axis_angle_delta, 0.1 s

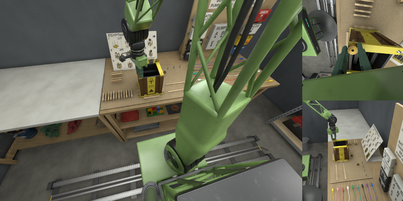R 496 122 195, 0 0 -100, 95 30 0, 26. Camera 11 177 599, 57 -15 -81, -25 -97 0

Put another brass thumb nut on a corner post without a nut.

position: 0.0 -0.1 0.0; rotation: 0.00 0.00 -1.00 21.1; gripper: 1.4
